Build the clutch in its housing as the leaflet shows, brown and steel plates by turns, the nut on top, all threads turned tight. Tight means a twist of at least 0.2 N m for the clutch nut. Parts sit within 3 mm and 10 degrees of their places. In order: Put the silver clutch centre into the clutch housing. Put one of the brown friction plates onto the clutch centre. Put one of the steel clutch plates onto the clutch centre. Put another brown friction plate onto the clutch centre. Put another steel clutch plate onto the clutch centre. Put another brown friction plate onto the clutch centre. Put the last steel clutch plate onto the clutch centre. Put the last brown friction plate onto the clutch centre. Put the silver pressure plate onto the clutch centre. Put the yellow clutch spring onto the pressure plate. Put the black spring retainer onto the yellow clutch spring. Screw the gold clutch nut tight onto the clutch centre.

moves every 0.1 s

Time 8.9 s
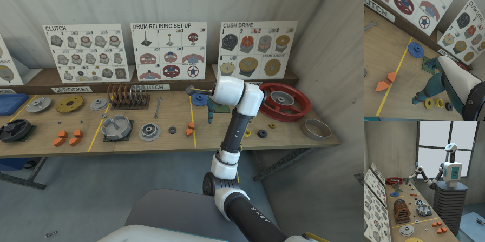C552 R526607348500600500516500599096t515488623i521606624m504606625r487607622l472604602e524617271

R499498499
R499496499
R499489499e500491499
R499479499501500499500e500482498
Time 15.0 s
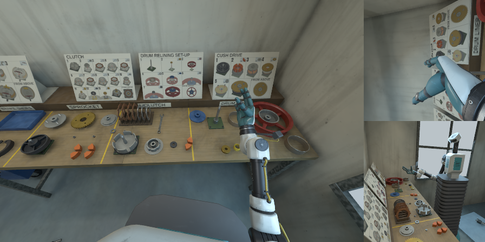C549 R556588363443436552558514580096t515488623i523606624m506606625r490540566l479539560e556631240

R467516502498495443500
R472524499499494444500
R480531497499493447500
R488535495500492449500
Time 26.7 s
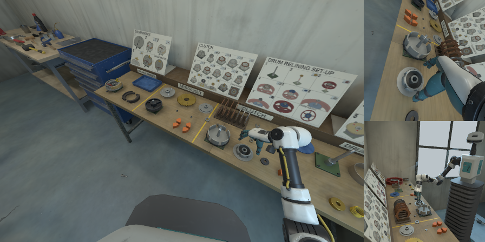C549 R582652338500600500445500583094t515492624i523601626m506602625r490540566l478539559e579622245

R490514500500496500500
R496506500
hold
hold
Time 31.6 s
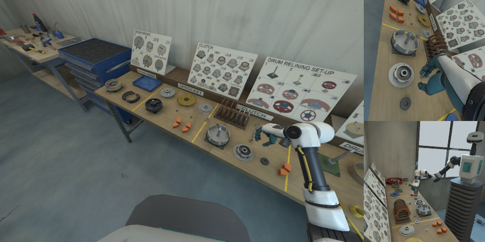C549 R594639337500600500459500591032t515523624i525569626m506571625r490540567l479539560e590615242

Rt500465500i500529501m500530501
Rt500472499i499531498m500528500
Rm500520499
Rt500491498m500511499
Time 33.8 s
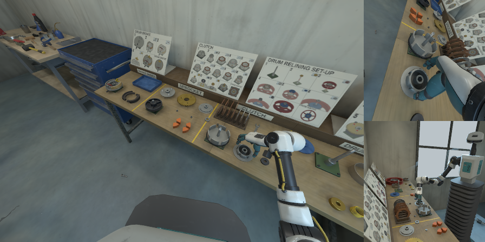C549 R582657337500600500442500582083t515498624i524596626m506596625r490540566l478539560e576624244

R499512498t500505500i500496500m500495500
R499510499t500505500i500496500m500495500
Rt500505500i500501500m500499500
Rt500501500i500499500
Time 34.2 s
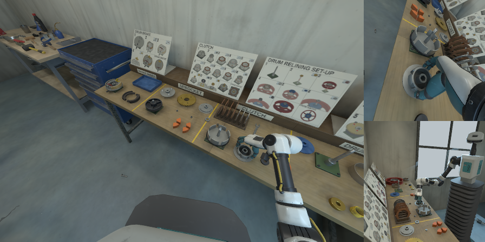C549 R582662336500600500443500582076t515502624i524594625m506593625r490540566l478539560e575624243

Rt500508500i500495500m500495500r500500499l501500499
R499499500t500516500i499491501m500490500r500500497l501500497
Rt500522500i499489501m500488500
Ri499489501r500500497l501500497
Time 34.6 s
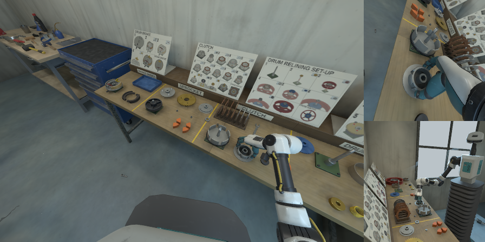C549 R582662337501600500443500582074t515504625i524593626m506592625r490540563l479539557e575624243

Rt500522499i499489500m500488499r500500497
Rr500500497l500500498
R499495500r500500497l500500498
R500488500
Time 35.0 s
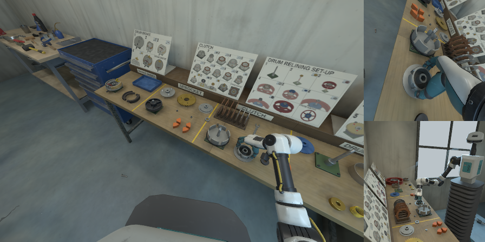C549 R582661336501600500443500582074t515503625i524592625m506592625r490540560l479539554e575624243

R505474500501502500500t501522499r500501497l500501498
R511462500501505500500
R520453500500509500500
R528449500500513500500r499501499l500501499
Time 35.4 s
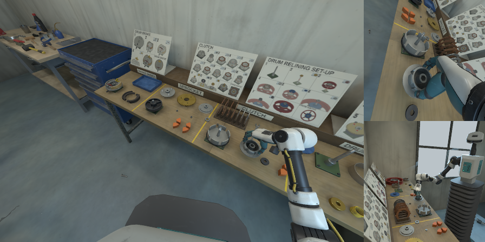C549 R588646337501600500451500587074t515503625i524592625m506592625r490541557l479540552e582620242

R534452501500516501500
R535459501500516501500
R526472500500512500500r500501499l500501499
R515483500500508500500
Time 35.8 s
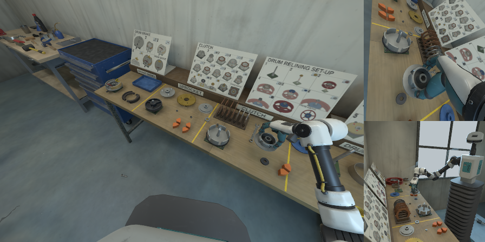C549 R600633337500600500468500595074t515503625i524592625m506592625r490542556l478542551e595610241

R506491500
R501495500
hold
hold
B501504503
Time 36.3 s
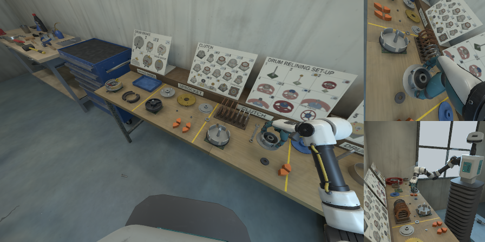C549 R602631337500600500470500595074t515503625i524592625m506592625r490542556l478542551e597609240

B502516512
B504531524
B506544535
R492496503499500499500 B508552541
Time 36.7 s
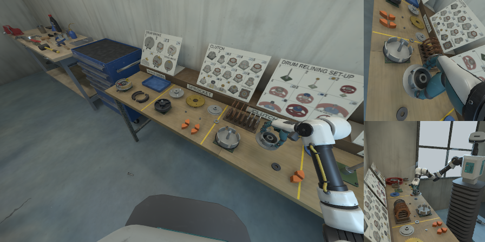C549 R599631337499600501470499595074t515503625i524592625m506592625r490542556l478542551e593610242

B508552541
B507546536
B505535528
B502518515
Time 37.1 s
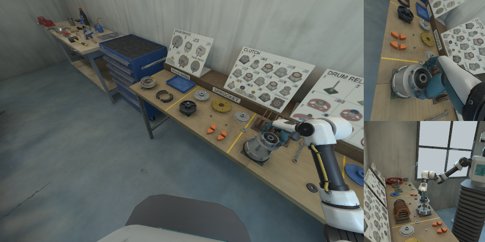C549 R603631336500600499470501596074t515503625i524592625m506592625r490542556l478542551e600609239

hold
hold
hold
R496497502
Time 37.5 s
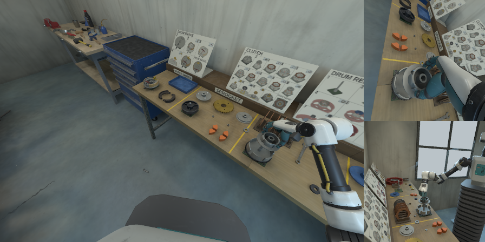C549 R602632337499600500470500596074t515503625i524592625m506592625r490542556l478542551e596609241

hold
hold
hold
hold
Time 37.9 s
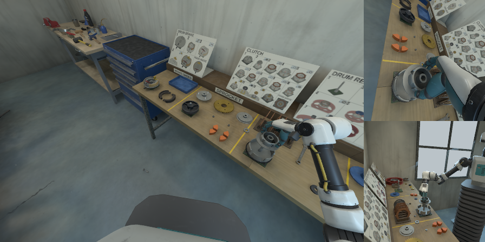C549 R602631337500600500470500596074t515503625i524592625m506592625r490542556l478542551e597609241

hold
R499500499
R498502499500501499500
R498506499
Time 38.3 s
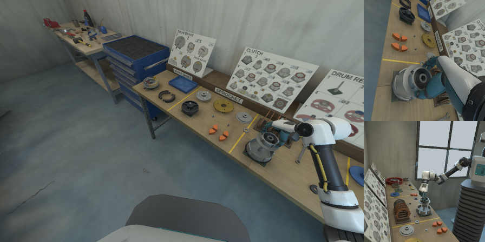C549 R602632337500600500471500596074t515503625i524592625m506592625r490542556l478542551e596610241

R499508499501501498500
R499509499
R499509499500501499500
R499512499
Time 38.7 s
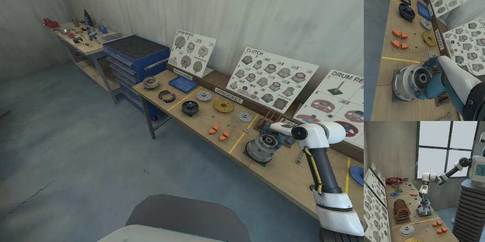C549 R602637337502600500472500596074t515503625i524592625m506592625r490542556l478542551e594612240

R499516499
R499520499
R499522500
R499520499
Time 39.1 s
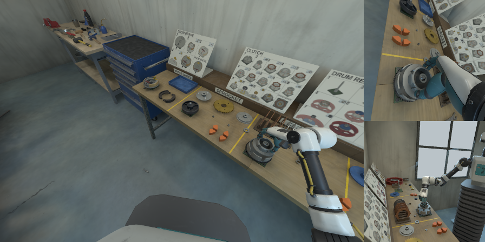C549 R602645337502600500472501596074t515504625i524592625m506592625r490542556l478542551e591615239

R499517499
R499513499
R499511499
R499510499
